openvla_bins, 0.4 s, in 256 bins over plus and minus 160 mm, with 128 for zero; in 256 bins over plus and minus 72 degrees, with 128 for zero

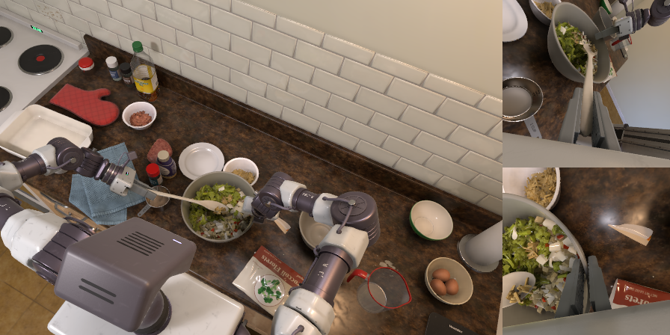R 13 155 1230, -15 26 96, 96 26 8, 10. L -299 91 1154, 81 47 36, 17 40 -90, 14. Camera 1223, 6 -51 -86

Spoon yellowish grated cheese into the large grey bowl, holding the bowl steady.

128 128 128 128 128 128 1 125 133 134 186 144 148 1
